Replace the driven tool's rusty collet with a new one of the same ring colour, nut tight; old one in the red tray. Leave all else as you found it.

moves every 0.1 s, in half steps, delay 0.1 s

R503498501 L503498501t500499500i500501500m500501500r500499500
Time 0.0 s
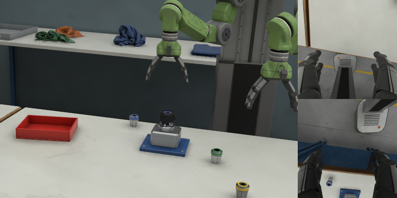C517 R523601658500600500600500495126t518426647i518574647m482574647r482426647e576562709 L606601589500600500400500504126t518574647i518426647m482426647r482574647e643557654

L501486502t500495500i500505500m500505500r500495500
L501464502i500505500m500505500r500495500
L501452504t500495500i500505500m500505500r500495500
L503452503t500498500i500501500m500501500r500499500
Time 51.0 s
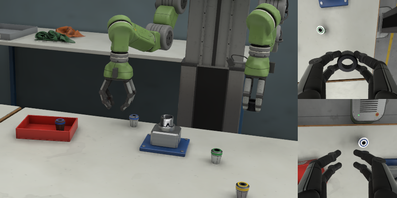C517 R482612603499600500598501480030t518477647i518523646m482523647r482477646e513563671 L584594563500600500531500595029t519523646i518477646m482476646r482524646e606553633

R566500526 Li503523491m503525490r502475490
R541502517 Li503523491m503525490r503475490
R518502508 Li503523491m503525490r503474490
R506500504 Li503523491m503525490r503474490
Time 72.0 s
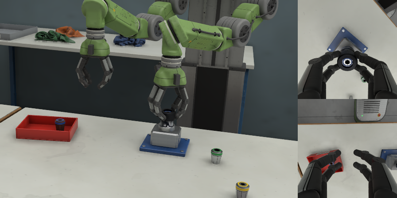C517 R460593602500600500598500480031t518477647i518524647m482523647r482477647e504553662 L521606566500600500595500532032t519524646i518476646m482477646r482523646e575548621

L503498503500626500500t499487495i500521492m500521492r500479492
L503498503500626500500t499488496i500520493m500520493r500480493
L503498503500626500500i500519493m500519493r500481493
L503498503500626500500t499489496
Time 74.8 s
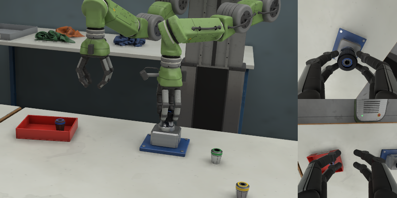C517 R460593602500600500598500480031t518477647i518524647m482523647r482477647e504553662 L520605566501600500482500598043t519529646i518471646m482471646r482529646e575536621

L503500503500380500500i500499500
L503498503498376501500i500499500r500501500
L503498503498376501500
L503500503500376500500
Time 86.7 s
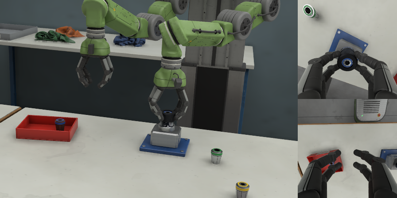C517 R461593602500600500598500480031t518477647i518524647m482523647r482477647e504553662 L520606566500600500401500490032t519524646i518476646m482477646r482524646e575542621

L503498501500628500500
L503498501500626500500t499489496i501517494
L503498501500626500500t500495499i500508498m500509498r500491498
L503498501500626500500t501500500i500500501m500500501r500500501
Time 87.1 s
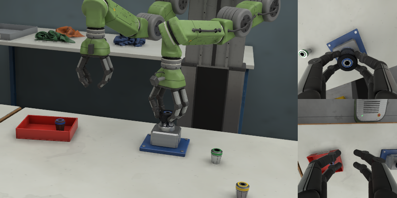C517 R460593602500600500598500480031t518477647i518524647m482523647r482477647e504553662 L521606566500600500430500572032t519524646i518476646m482477646r482524646e575539621

L503498501500596500500t500501500i500499500m500499500r500501500
L503498501500546500500t500501500i500499500m500498500r500501500
L503500501500512500500t499502499i500498499m500498499r500501499
Lt500503500i500497500m500497500r500503500
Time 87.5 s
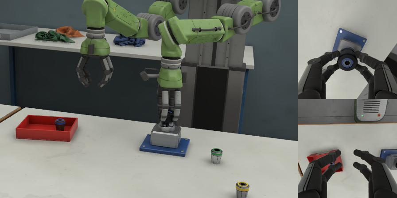C517 R461593602500600500598500480031t518477647i518524647m482523647r482477647e504553662 L521606566501600500488500599036t519525646i518474646m482475647r482526647e575537621

L503498503t500504500i500497500m500497500
Li500498500r500503500
L503498503500468500500m500497500
L503498501500420500500t499501500i500498500r500502500
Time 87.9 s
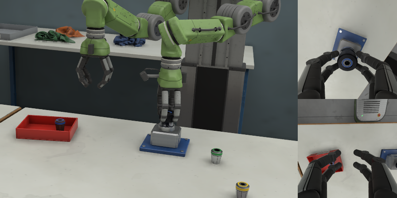C517 R460593602500600500598500480031t518477647i518524647m482523647r482477647e504553662 L521606566501600500488500599042t519529646i518471646m482472646r482529646e575537621

L503498501500386500500
L501498502500376500500
L503500503500374500500
L503498503498372501500
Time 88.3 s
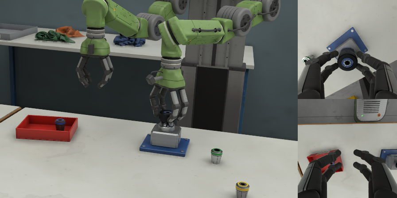C517 R460593602500600500598500480031t518477647i518524647m482523647r482477647e504553662 L520606566501600500428500569044t518530646i518470646m482470646r482530646e575539621

L503498501498372501500
L503498503500374500500t500501501i500499501
L503498503500374500500
L503498501500374500500
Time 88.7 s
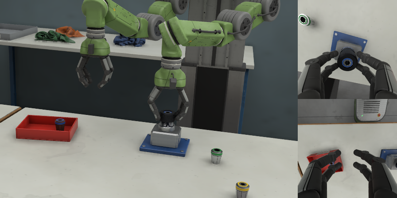C517 R461593602500600500598500480031t518477647i518524647m482523647r482477647e504553662 L521606566500600500401500486045t518530646i518469646m482470646r482530646e575542621

L503500501500372500500
L503500501500374500500
L503498501500374500500
L501496502500374500500
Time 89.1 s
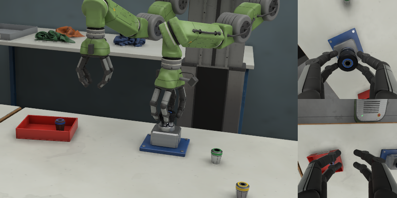C517 R460593602500600500598500480031t518477647i518524647m482523647r482477647e504553662 L521607566500600500449500414047t518531647i518468647m482470646r482530646e575545621

L503498503500372500500
L503498503500372500500
L503498501500374500500
L503498501500374500500t500499500i500501500
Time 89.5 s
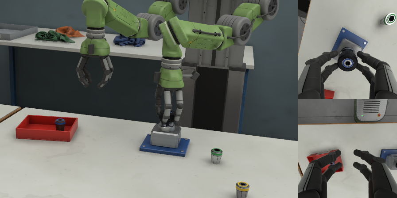C517 R460593602500600500598500480031t518477647i518524647m482523647r482477647e504553662 L521606566500600500536500407047t518531647i518468647m482470646r482530646e575547622

L503500501500398500500t500493500i500507500m500506500r500494500
L503500501500438500500t500488500i500512500m500511500r500489500
L503498501500472500500t500496499i500506499m500506499r500494499
L503498503500490500500t500489496i500516494m500517495r500484495
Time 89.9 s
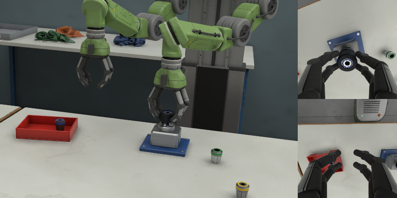C517 R460593602500600500598500480031t518477647i518524647m482523647r482477647e504553662 L521607566500600500588500452036t518525647i518474647m482474647r482526646e575548621

Lt500481492i500528488m500528488r500473489
Lt500480492i500528488m500529488r500472489
Lt500485495i500522492m500523492r500478492
Lr500478492
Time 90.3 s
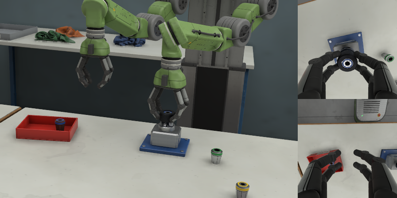C517 R460593602500600500598500480031t518477647i518524647m482523647r482477647e504553662 L521607566500600500590500456031t519523646i518476646m482476646r482524646e575548621

Lm500523492
L503494503
hold
Lt499485495i500524491m500525491r500476491
Lt499483493i500527489m500528489r500473489
Lt499486495i500522492m500523492r500478492
L503494503500510500500t499483493i500527489m500528488r500473489
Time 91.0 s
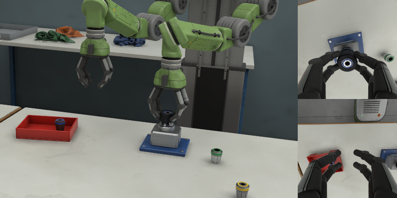C517 R460593602500600500598500480031t518477647i518524647m482523647r482477647e504553662 L521607566500600500590500456030t519523646i518476646m482476646r482524646e575548622

L503494503500552500500t499480492i500530487m500531487r500470487
L503494503500592500500t500479492i500532486m500533486r500468486
L503494503500614500500
L503494503500618500500
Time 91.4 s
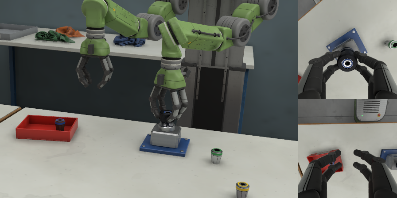C517 R460593602500600500598500480031t518477647i518524647m482523647r482477647e504553662 L521607566501600500563500423030t519522646i518477646m482476646r482524646e575547622

L503494503501620502500
L503494503501620502500
L503494503500618500500
L503494503500612500500
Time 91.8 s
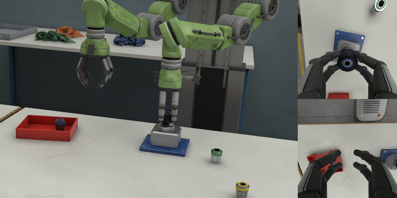C517 R460593602500600500598500480031t518477647i518524647m482523647r482477647e504553662 L521607566500600500484500401029t520522646i518477646m482477646r482524646e575546622

L503494503500588500500
L503494503500562500500
L503494503500548500500
L503494503500546500500
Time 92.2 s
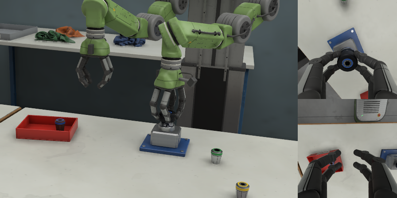C517 R460593602500600500598500480031t518477647i518524647m482523647r482477647e504553662 L521607566500600500433500426029t520522646i518477646m482477646r482524646e575545622

L503494503500546500500
L503494503500546500500
L503494503500546500500t498479491i501531486m501531485r501468485
L503494503500546500500
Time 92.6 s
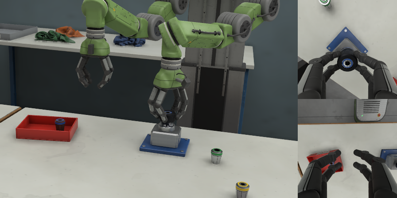C517 R460593602500600500598500480031t518477647i518524647m482523647r482477647e504553662 L521607566500600500413500451029t520522646i518477646m482477646r482524646e575544622

L503494503500546500500i501531486m501531485r501468485
L503494503500546500500i501531487m501531486r501468486
L503494503500546500500i501530487m501531486r501467486
L503494503500548500500t499480492i501531487m501532486r501467485
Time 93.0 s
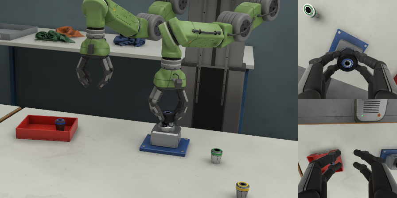C517 R460593602500600500598500480031t518477647i518524647m482523647r482477647e504553662 L521607566500600500402500481029t519522646i518477646m482477646r482524646e575543622

L503494503500548500500i501531487m501532486r501467485
L503494503500548500500i501531487m501531486r501467485
L503494503500548500500t498480492i501530487m501531486r501467485
L503494503500548500500i502530487m502530486r502467485
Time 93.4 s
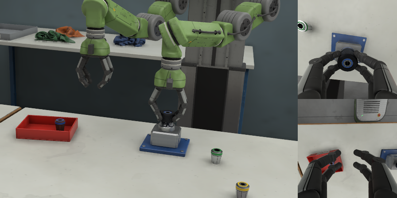C517 R460593602500600500598500480031t518477647i518524647m482523647r482477647e504553662 L521607566500600500401500513029t520522646i518477646m482478646r482524646e575542622

L503494503500550500500i502530487m502530486r502467485
L503494503500548500500i502531487m502530486r502467485e497484497
L503494503500536500500t497480492i502531487m502530486r502467485
L503494503500526500500i502531486m502530486r502467485
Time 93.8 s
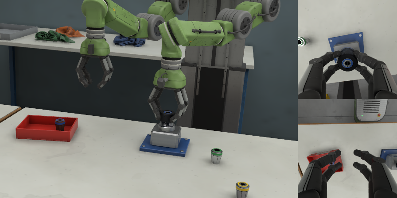C517 R460593602500600500598500480031t518477647i518524647m482523647r482477647e504553662 L521607566500600500410500543029t521522646i518477646m482478646r482524646e575541622

L503494503500520500500i502531486m502530486r502467485
L503494503500520500500i502531486m502530486r502467485
L503494503500520500500i502531486m502530486r502467485
L503494503500520500500i502531486m502530486r502467485
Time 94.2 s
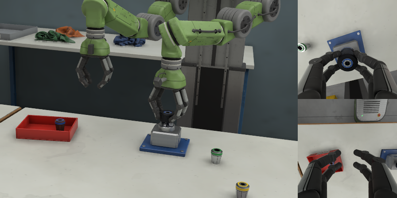C517 R460593602500600500598500480031t518477647i518524647m482523647r482477647e504553662 L521607566500600500415500553029t521522646i518477646m482478646r482524646e575540621

L503494503500520500500i503531486m503530486r502467485
L503494503500522500500i503531486m503530486r503467485
L503494503498522501500i503531486m503530486r503467485
L503494503498522501500i503531486m503530486r503467485
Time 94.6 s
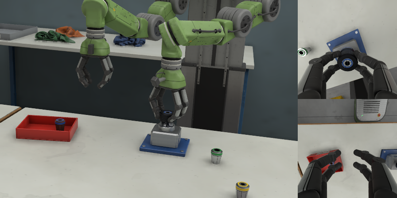C517 R460593602500600500598500480031t518477647i518524647m482523647r482477647e504553662 L521607566500600501421500562029t521522646i518477646m482478646r482523646e575540621

L503494503500520500500i503531486m503530486r503467485
L503494503500520500500i503531486m503529486r503467485
L503494503500522500500i503531486m503529486r503468485
L501494504500522500500i503531486m503529486r503468485
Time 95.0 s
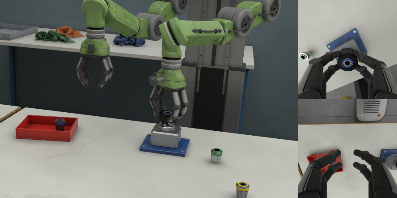C517 R460593602500600500598500480031t518477647i518524647m482523647r482477647e504553662 L521607566500600500428500570029t521522646i518477646m482478646r482523646e575540622

L501494504500522500500t496480492i503531486m503529486r503468485
L501494504500522500500i504531486m504529486r504468485
L503494503500522500500i504531486m504529486r504468485
L503494503500524500500i504531486m504529486r504468485
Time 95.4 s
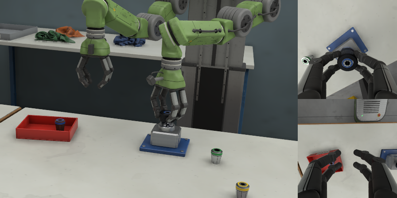C517 R460593602500600500598500480031t518477647i518524647m482523647r482477647e504553662 L521607566500600500436500577029t521522646i518477646m482478646r482523646e575539622

L503494503500536500500i504531486m504529486r504468485
L501494504500544500500i504531486m504529486r504468485
L503498501500488500500i504533486m504528487r504470486
Li504533486m504528487r504470486
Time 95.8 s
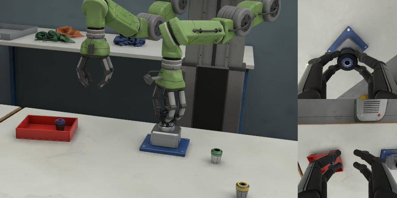C517 R461593602500600500598500480031t518477647i518524647m482523647r482477647e504553662 L521607567500600500451500587031t521522646i518475646m482479645r482522645e575539621

Li504532486m504528486r504471486
Li505532486m504528487r504471487
Li505532486m505528487r505471487
L503496501t499488496i503519494m503517494r503483494
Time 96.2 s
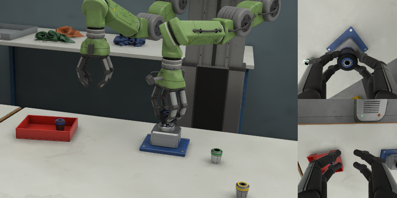C517 R460593602500600500598500480031t518477647i518524647m482523647r482477647e504553662 L521607567500600500441500581032t519524646i518476646m482479645r482521645e575539621

L503494501t500499500i500502500m500502500r500498500
L503492501498498501500t500501500i500499500m500499500r500501500
Lt499501500i500499500m500499500r500501500
L501486502t499499499m500501499r500498499
L503468503t500500499m500500499r500499499
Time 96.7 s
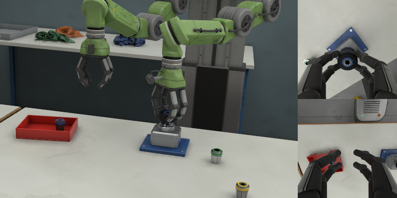C517 R460593602500600500598500480031t518477647i518524647m482523647r482477647e504553662 L521606566500600500441500581037t520526647i518474647m482476646r482525646e576539622

L505448502t500505500i500495500m500494500r500505500
L508434503t499513500i500487500m500486500r500513500
L521438509t499517501i500483500m500482501r500518501
L541458517t499514500i500486500m500484500r500516500
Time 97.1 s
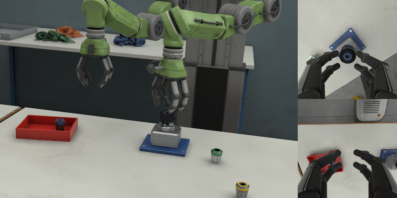C517 R460593602500600500598500480031t518477647i518524647m482523647r482477647e504553662 L521597566500600499440500580047t519531646i518469647m482471646r482529646e576537622

L564480523r500510500
L583494528i500496500m500495500r500505500
L596498532
L601500534
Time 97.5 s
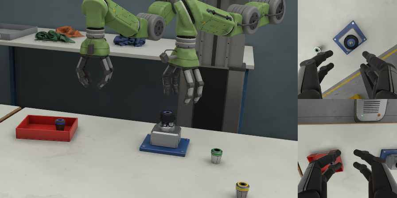C517 R460593602500600500598500480031t518477647i518524647m482523647r482477647e504553662 L532591570499600499440500580074t518545646i518456647m482455646r482544646e585538628

L597500536
L592502534
L581502527
L562502521
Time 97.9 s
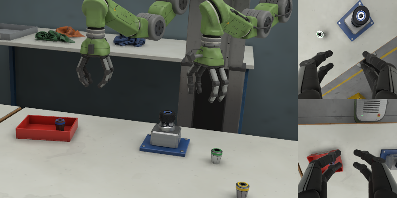C517 R461593602500600500598500480031t518477647i518524647m482523647r482477647e504553662 L552591577499600499440500580075t518545646i518455647m482454647r482545646e598542639

L540502515
hold
hold
hold
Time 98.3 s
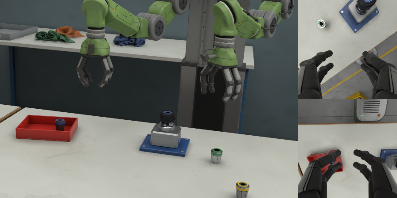C517 R461593602500600500598500480031t518477647i518524647m482523647r482477647e504553662 L560591580499600499440500580075t518545646i518455647m482454647r482545646e603543643

hold
hold
L503502501
hold
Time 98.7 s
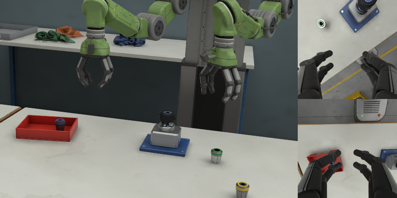C517 R461593602500600500598500480031t518477647i518524647m482523647r482477647e504553662 L560591580500600500440500580075t518545646i518455647m482454647r482545646e603543643

L501502502
L501500502
hold
hold
